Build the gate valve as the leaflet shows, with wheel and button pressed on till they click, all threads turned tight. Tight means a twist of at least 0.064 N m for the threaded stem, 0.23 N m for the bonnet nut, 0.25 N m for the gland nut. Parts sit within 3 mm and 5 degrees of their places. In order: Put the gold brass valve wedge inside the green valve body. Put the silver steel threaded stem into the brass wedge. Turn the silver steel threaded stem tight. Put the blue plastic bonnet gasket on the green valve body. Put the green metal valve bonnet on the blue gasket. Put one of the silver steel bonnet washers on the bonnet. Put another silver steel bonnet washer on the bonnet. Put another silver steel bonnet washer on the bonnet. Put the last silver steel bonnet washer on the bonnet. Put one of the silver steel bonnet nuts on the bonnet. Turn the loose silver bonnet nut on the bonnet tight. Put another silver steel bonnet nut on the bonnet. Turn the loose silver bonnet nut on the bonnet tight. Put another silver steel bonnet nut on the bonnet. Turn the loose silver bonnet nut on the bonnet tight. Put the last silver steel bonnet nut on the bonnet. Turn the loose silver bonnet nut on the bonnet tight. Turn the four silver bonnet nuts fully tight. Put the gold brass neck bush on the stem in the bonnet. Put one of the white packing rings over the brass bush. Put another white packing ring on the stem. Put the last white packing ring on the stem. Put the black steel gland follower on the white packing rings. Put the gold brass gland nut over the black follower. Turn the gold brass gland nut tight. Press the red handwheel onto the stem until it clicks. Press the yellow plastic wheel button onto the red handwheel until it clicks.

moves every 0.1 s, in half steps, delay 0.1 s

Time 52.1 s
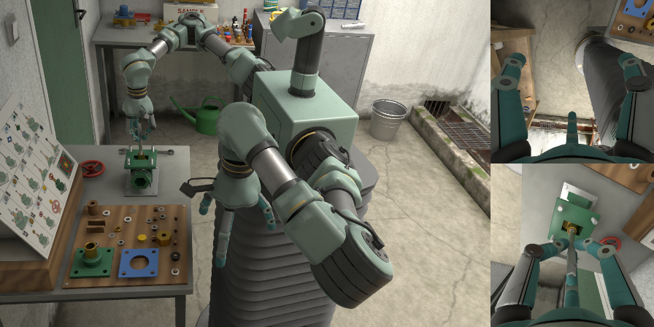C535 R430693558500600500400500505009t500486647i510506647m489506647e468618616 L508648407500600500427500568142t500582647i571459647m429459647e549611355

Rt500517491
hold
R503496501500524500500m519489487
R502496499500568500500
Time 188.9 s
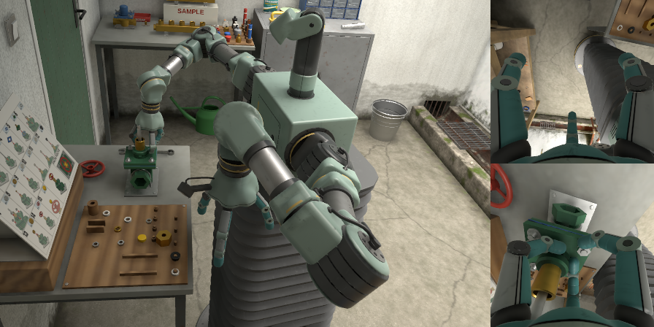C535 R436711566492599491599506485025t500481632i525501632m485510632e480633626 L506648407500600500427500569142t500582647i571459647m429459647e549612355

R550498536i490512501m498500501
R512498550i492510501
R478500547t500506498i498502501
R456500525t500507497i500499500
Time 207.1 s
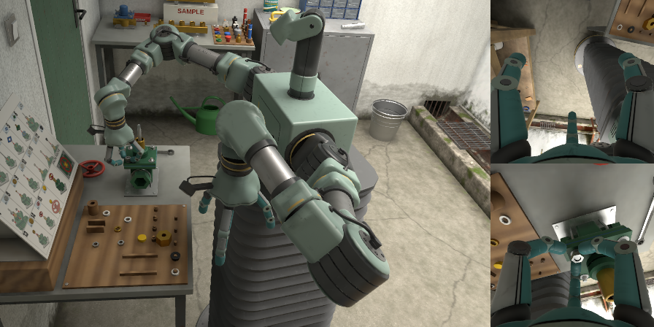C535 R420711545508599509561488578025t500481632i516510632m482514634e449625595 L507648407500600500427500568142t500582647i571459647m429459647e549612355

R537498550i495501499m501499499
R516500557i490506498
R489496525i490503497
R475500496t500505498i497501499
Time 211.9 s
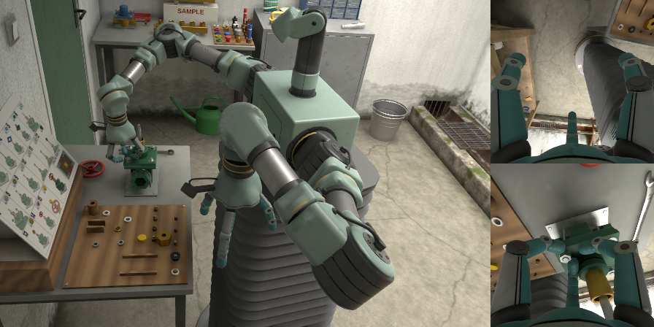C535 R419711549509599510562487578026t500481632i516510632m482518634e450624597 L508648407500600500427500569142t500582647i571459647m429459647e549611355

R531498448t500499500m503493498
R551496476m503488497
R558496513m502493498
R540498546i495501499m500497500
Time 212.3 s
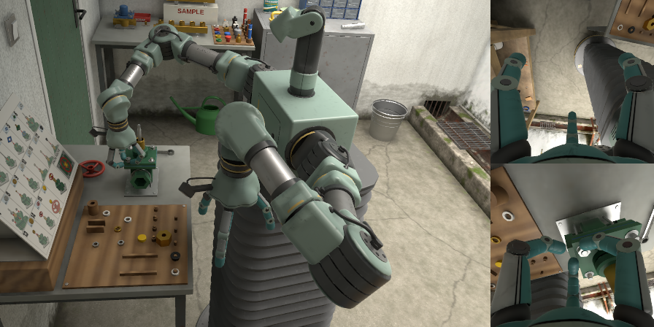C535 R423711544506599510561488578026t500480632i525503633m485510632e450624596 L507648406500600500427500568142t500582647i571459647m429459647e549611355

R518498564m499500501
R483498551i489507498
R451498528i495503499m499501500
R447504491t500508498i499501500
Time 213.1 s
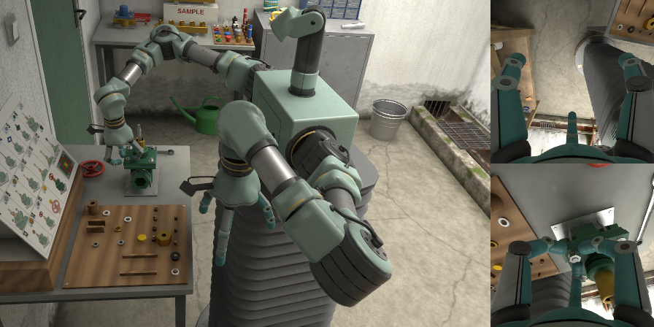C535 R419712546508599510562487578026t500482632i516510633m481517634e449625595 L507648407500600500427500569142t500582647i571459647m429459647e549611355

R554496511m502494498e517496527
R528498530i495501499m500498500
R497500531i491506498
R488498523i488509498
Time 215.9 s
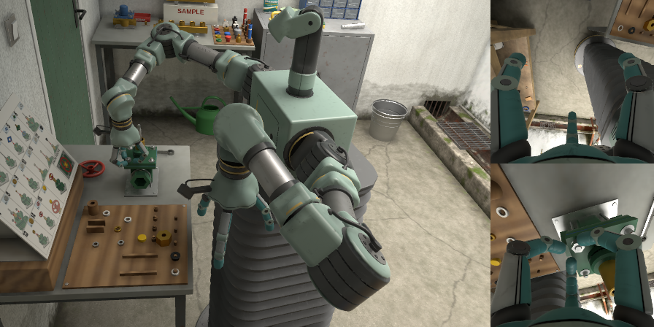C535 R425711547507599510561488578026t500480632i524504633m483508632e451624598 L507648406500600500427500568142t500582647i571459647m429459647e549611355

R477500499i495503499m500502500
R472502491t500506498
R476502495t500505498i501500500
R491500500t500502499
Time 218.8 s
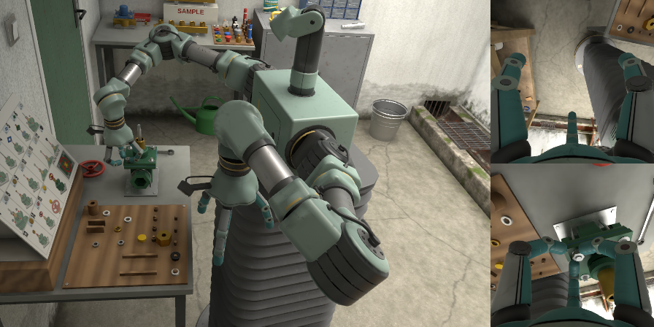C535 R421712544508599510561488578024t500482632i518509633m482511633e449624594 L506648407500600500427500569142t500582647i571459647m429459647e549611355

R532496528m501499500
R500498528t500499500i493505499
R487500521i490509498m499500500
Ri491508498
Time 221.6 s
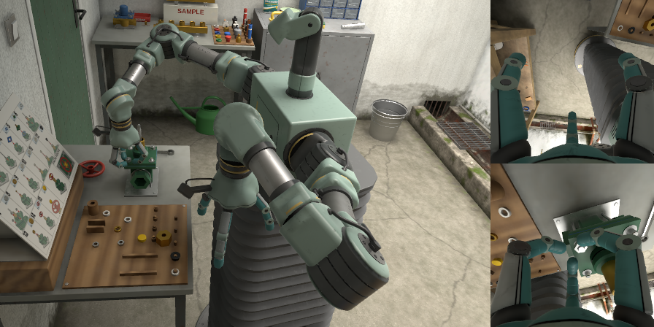C535 R424711545506599509561489578027t500481633i526500633m484510632e451624597 L507648406500600500427500568142t500582647i571459647m429459647e549612355

Ri491507499
Ri496504499
Ri499501500
Ri501500500
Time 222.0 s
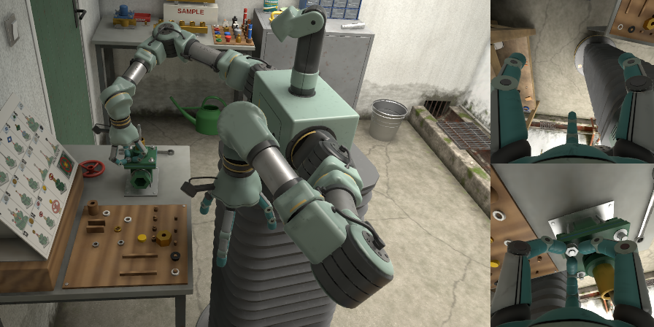C535 R423711548508599510562488578022t500481633i516510632m483509632e451623597 L508648407500600500427500568142t500582647i571459647m429459647e549611355

Rt500499500
hold
hold
R501498502
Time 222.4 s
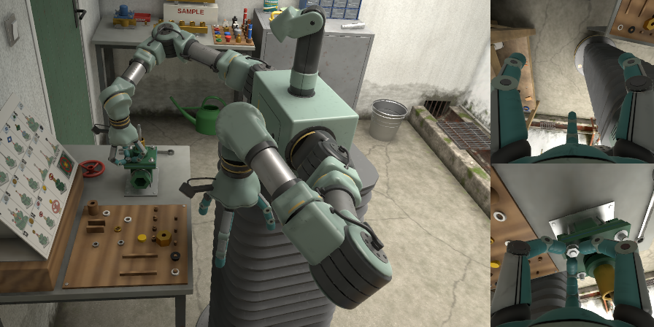C535 R422712548508599510562488578023t500481632i517510632m483509632e451623597 L507648407500600500427500568142t500582647i571459647m429459647e549611355

hold
hold
hold
R496468493
R490442483t500498500i501501500m499501500
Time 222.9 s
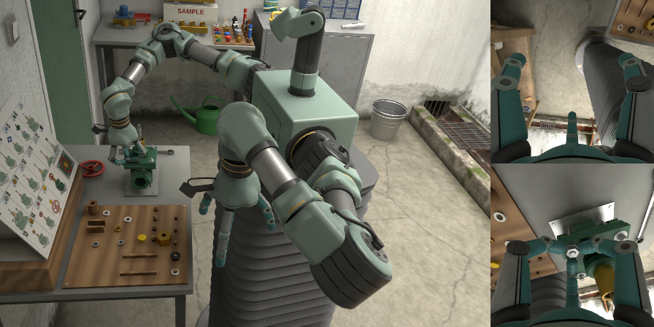C535 R422711548508599510562488578023t500480632i517510632m483509632e451623597 L507648407500600500427500568142t500582647i571459647m429459647e549611355

R485434453
R485454426498502501500
R495488402498506504500
R509520394496508505500
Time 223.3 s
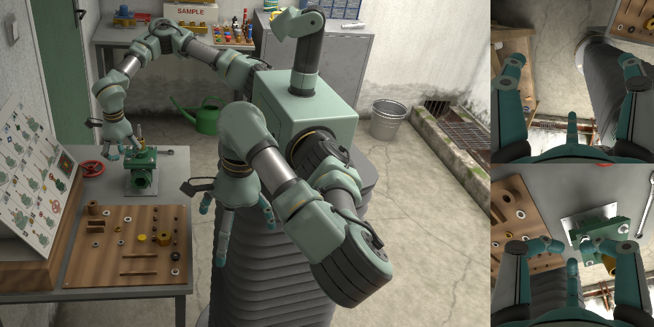C535 R419702536507599509563489577026t500479632i518511632m482510632e447619589 L508648407500600500427500568142t500582647i571459647m429459647e549611355

R520538390496508505500
R523544390496508505500
R526544391496508505500
R524544392496508505500
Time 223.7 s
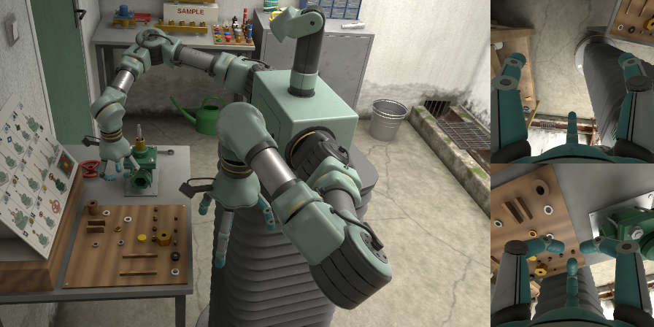C535 R422709519505600507566492574026t500479632i518511632m482510632e441623579 L507648406500600500427500568142t500582647i571459647m429459647e549611355

R523544390493508504500
R523544390493508504500
R522542393493508504500e483538404
R522542396496508505500
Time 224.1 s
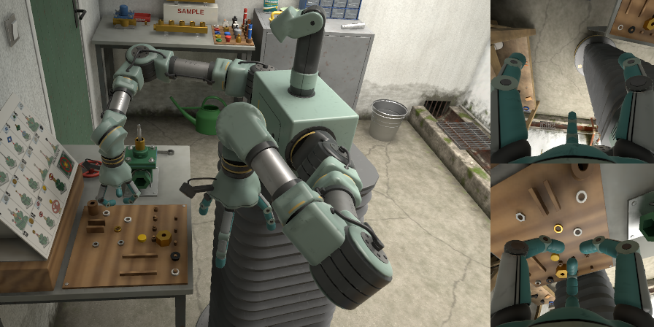C535 R426717499503600504570495571026t500479632i518511632m482510632e436630563 L508648406500600500427500568142t500582647i571459647m429459647e549611355

R520542406496508505500
R519544420496508505500
R512546447495506503500
R507544471
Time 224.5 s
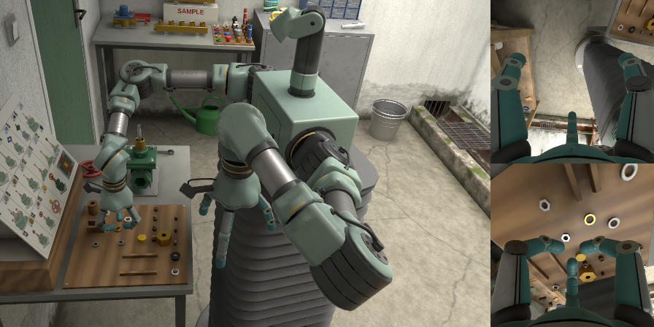C535 R430726481501600501574499567026t500479632i518511632m482510632e435639545 L508648406500600500427500568142t500582647i571459647m429459647e549611355

R502530492
R502512499
hold
hold
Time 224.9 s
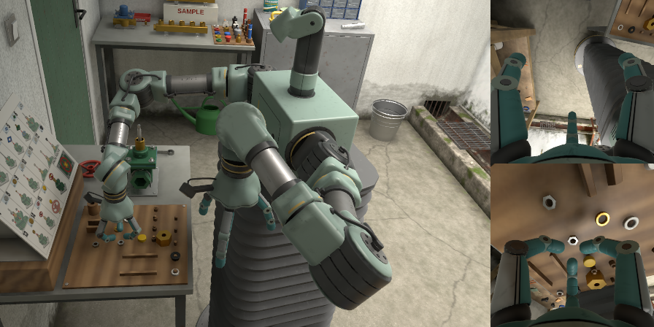C535 R430731479500600500574500567026t500479632i518511632m482510632e435642543 L508648406500600500427500568142t500582647i571459647m429459647e549611355

R502524503498494501500
R502546503500488500500
R503552505500488500500
R502536503
R502516503
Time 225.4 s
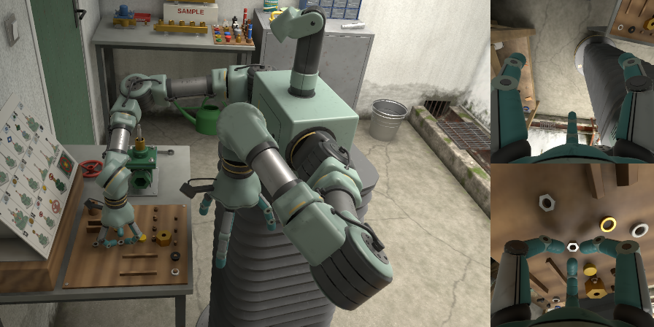C535 R430737479501600500571499571026t500479632i518511632m482510632e436646542 L508648406500600500427500568142t500582647i571459647m429459647e549611355

hold
R501498502
Rt500505500i497498500m503498500
Ri496497500m504498500
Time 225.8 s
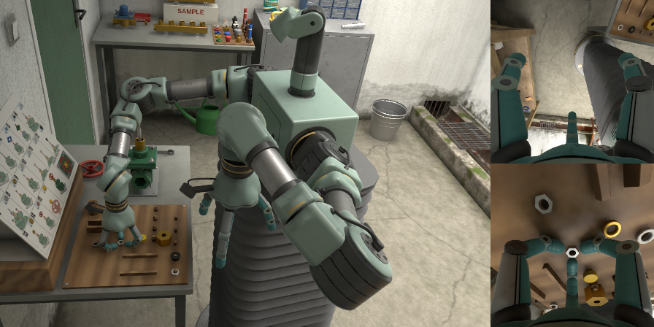C535 R430739480500600500570500571025t500479632i517510632m483510632e436648542 L508648406500600500427500568142t500582647i571459647m429459647e549611355

Rt500505500m504498500
Rt500504500i496498500m504498500
Rt500504500i496498500m504498500
Ri496498500m504497500
Rt500500499i498499498m502498498
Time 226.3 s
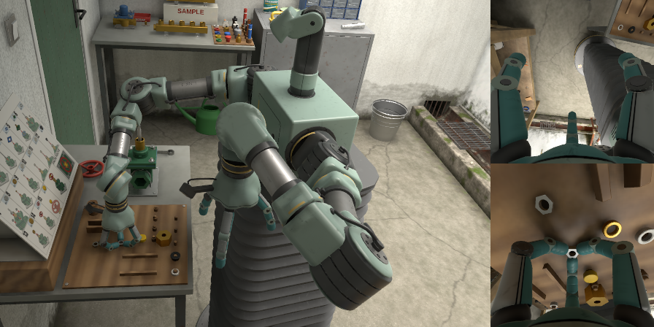C535 R430739480500600500570500571014t500485633i513508633m487508633e436648542 L508648406500600500427500568142t500582647i571459647m429459647e549611355

Rt500503497i494496495m506496495
Rt500506495i490494492m510494492
Rt500507495
hold
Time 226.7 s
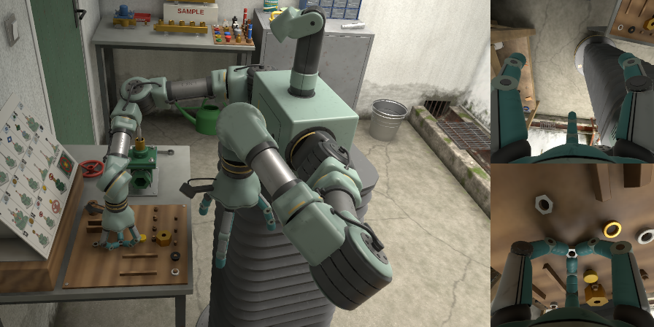C535 R430739480500600500570500571012t500485632i512507631m488506632e436648542 L508648406500600500427500568142t500582647i571459647m429459647e549611355

R502490503
R502480503
R501462502
R501452502
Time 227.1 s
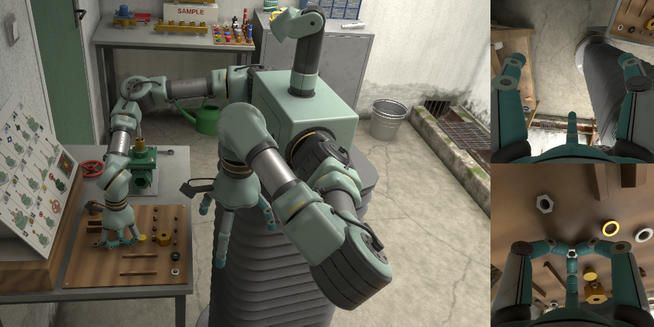C535 R430737480500600500570500571012t500486631i512506631m488506632e436646543 L508648406500600500427500568142t500582647i571459647m429459647e549611355

R501460502
R502478503
hold
hold
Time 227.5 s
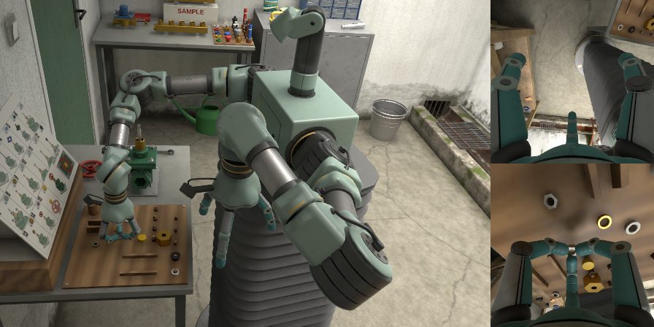C535 R430732480500600500570500571012t500486631i512506631m488506632e436643543 L508648406500600500427500568142t500582647i571459647m429459647e549611355

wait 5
R489482534500496500500
R478466567500492500500
R467450599500490500500
R464444612500490500500
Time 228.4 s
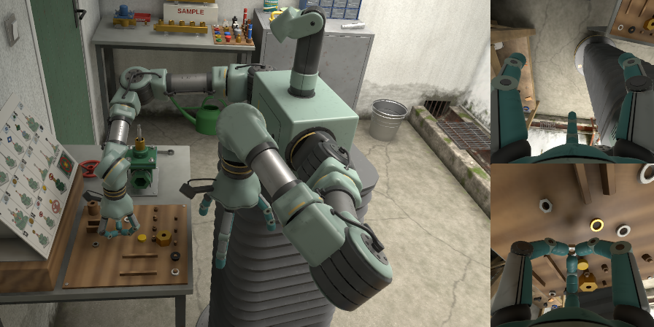C535 R427729486500600500568500573012t500486631i512506631m488506632e435638552 L508648406500600500427500568142t500582647i571459647m429459647e549611355

R461440618500490500500
R461440618500490500500
R463442617500490500500
R462442616500490500500
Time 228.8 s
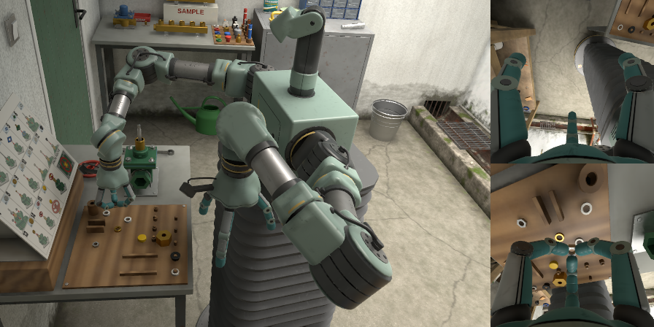C535 R421720505500600500564500577012t500486631i512506631m488506632e437632567 L508648406500600500427500568142t500582647i571459647m429459647e549611355

R463442617500488500500
R461442618500488500500
R467444620500488500500
R473448623502490499500
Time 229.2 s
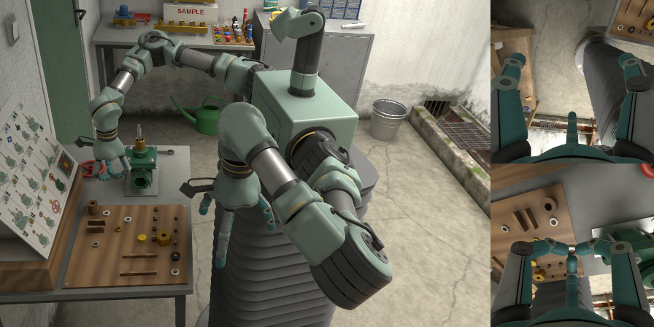C535 R414710525500600499558501581012t500486631i512506631m488506632e443625585 L508648406500600500427500568142t500582647i571459647m429459647e549611355

R484456626502490499500
R495466629501490502500
R510478632501490502500e562494582
R526490628500490500500e569498581
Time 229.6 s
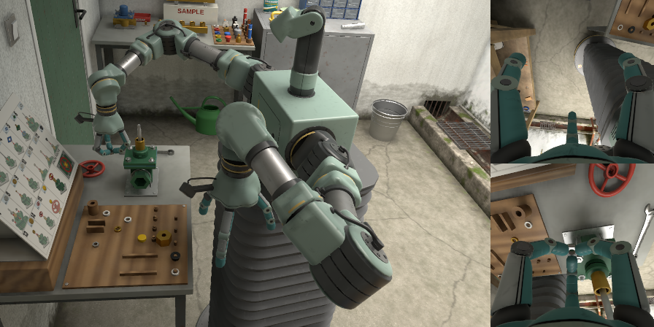C535 R410702548500600500553500585012t500486631i512506631m488506632e453621600 L507648406500600500427500568142t500582647i571459647m429459647e549611355

R542506603502490499500e564520572
R551522570500490500500
R545534532
R534540504
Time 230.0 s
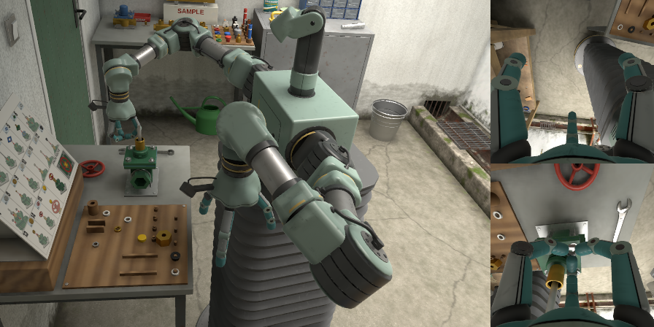C535 R417703568500600499547501588012t500486631i512506631m488506632e467625616 L508648407500600500427500568142t500582647i571459647m429459647e549611355

R520528491502500499500
R510514490
hold
hold
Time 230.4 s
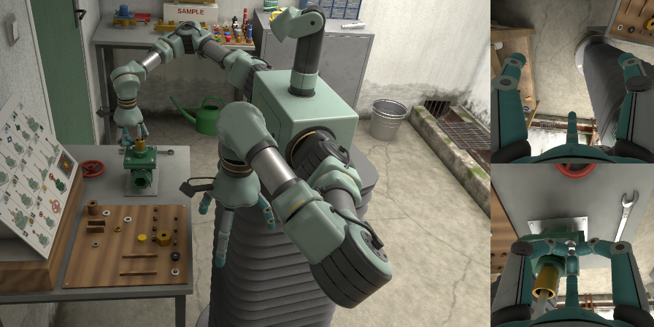C535 R420708567500600500547500589012t500486631i512506631m488506632e466626616 L507648407500600500427500568142t500582647i571459647m429459647e549611355

hold
hold
hold
hold
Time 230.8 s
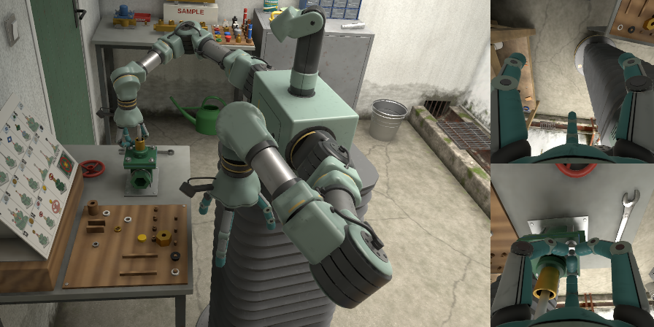C535 R420708567500600500547500588012t500486631i512506631m488506632e466626616 L507648407500600500427500568142t500582647i571459647m429459647e549611355

R502496499
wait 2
R504498500
R508500498
R508502498
R506506499
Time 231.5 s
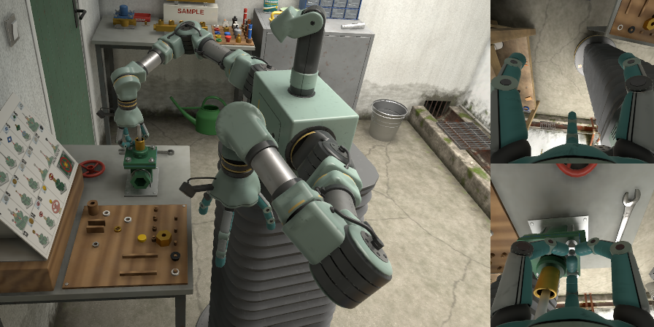C535 R420708567500600500547500588012t500486631i512506631m488506632e466626616 L507648407500600500427500568142t500582647i571459647m429459647e549611355

R506510499
R503496501500500500500
R504494500
hold
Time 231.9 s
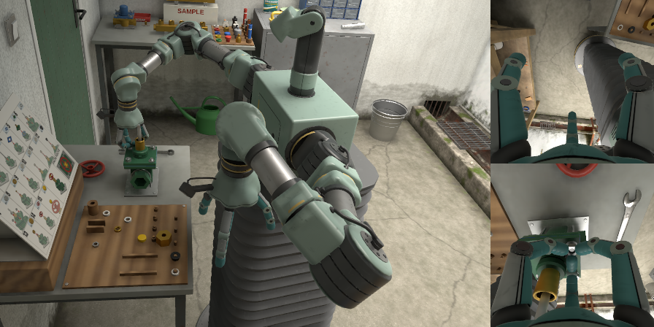C535 R420709567500600500547500588012t500485632i513506632m489506632e466627616 L507648407500600500427500568142t500582647i571459647m429459647e549611355

hold
hold
hold
R506496499
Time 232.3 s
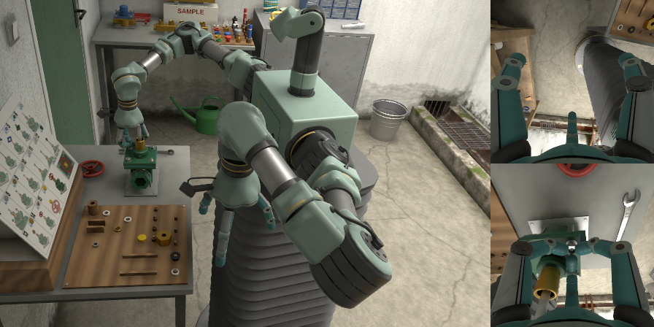C535 R420708567500600500547500588012t500485632i513506632m489506632e466627616 L507648407500600500427500568142t500582647i571459647m429459647e549611355

hold
hold
hold
hold
R509498500
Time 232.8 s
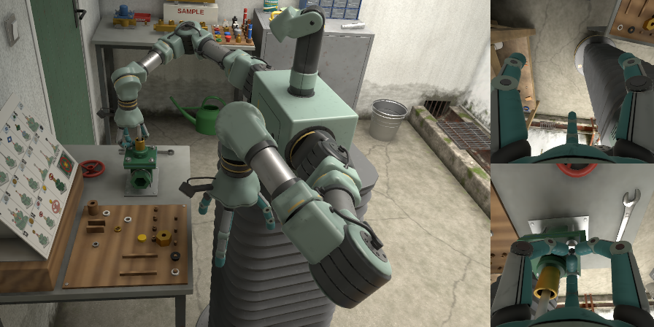C535 R420708567499600500547500588012t500485632i513506632m489506632e466626616 L507648407500600500427500568142t500582647i571459647m429459647e549611355

R512498500
R514502501
R514506501i490495493m507496495
R512510500
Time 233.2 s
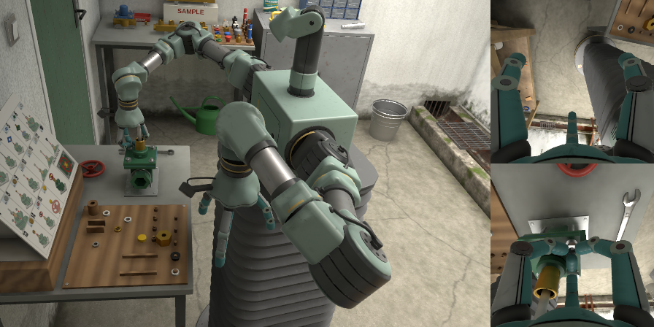C535 R421709567499600500547501588012t500485632i514506632m490505631e467627616 L507648407500600500427500568142t500582647i571459647m429459647e549611355

R502494499500500500500
Rm505497496
hold
hold
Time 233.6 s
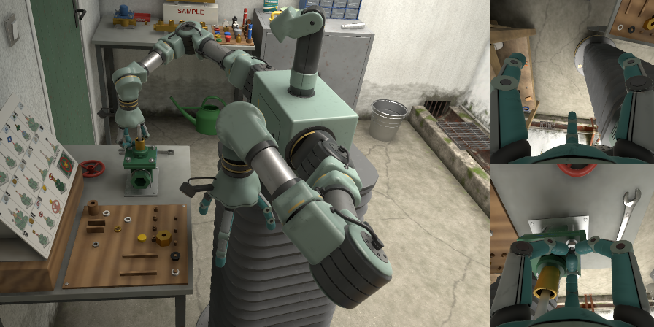C535 R421708567499600500547501588012t500485632i514505632m490505631e467627616 L508648407500600500427500568142t500582647i571459647m429459647e549611355

hold
hold
R504496500
hold
hold
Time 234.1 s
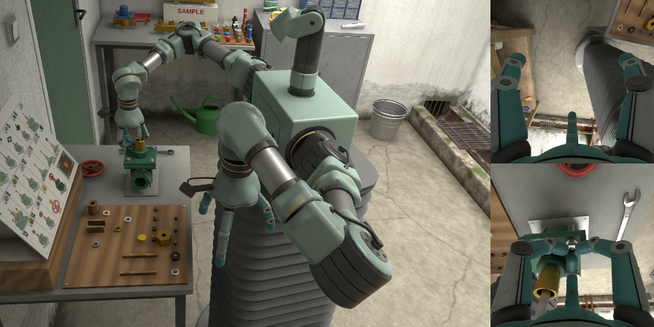C535 R421708567499600500547501588012t500485632i514506632m490506631e467627616 L507648407500600500427500568142t500582647i571459647m429459647e549611355

hold
hold
R507496501
R510498501
R512502500
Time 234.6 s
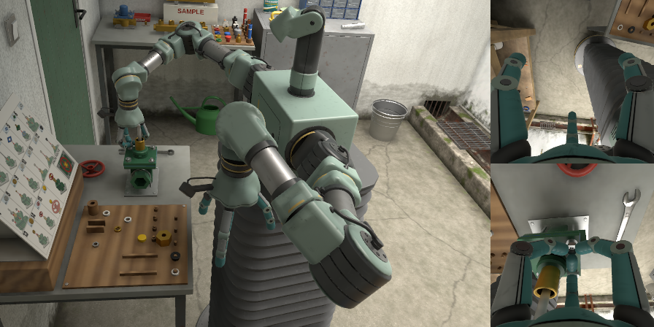C535 R421708567499600500547501589012t500485632i514506632m490505631e467627616 L507648407500600500427500568142t500582647i571459647m429459647e549611355

R512506500
R503496501500500500500i489495492m504497497
hold
hold
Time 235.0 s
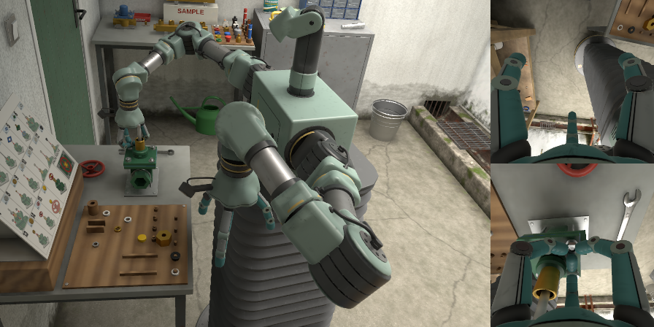C535 R421708567499600500546501589012t500485632i513506632m490505631e467627616 L507648407500600500427500568142t500582647i571459647m429459647e549611355

hold
hold
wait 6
R504498500
R509498500
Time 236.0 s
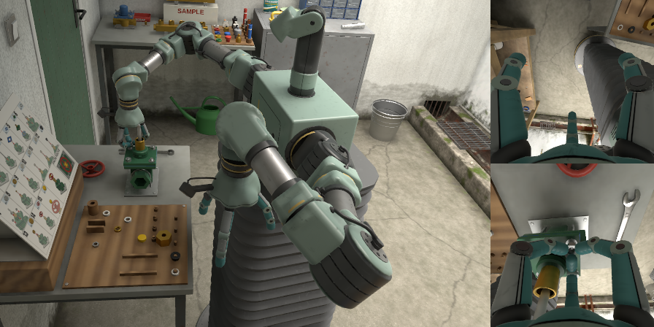C535 R421708567499600500547501589012t500485632i513506632m489505631e467627616 L507648407500600500427500568142t500582647i571459647m429459647e549611355

R512502500501500497500
R512506500501500497500i489495492m506497495
R503496501500500500500
hold
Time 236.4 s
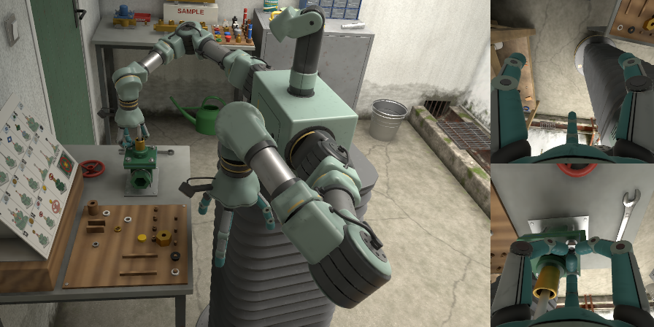C535 R421709567499600500546500589012t500485632i513506632m490505631e467627616 L507648407500600500427500568142t500582647i571459647m429459647e549611355

hold
hold
hold
hold
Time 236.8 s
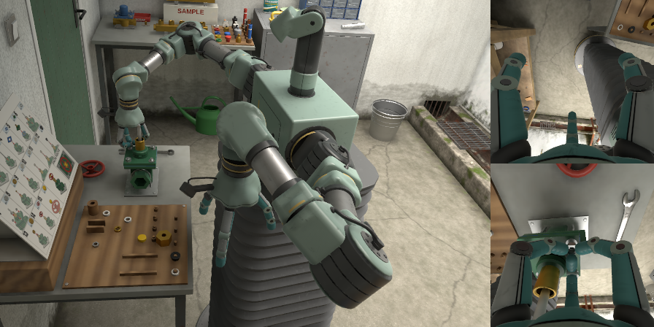C535 R421708567498600500546501589012t500485632i513506632m490505631e467627616 L508648407500600500427500568142t500582647i571459647m429459647e549611355

hold
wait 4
R502498499i489496492m506496495
R502500499
R499502498501500497500t500505497i492498495m503497498
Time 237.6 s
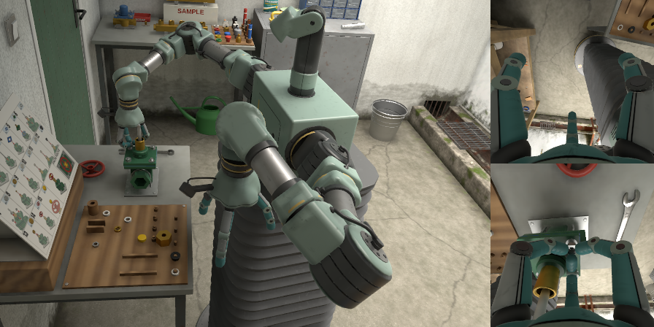C535 R421708567499600500546501589012t500485632i513506632m490505631e467627616 L507648407500600500427500568142t500582647i571459647m429459647e549611355

R502504499m503497497
R502504499
Ri492496495m505497496
Rt500506496i491496494m506496495
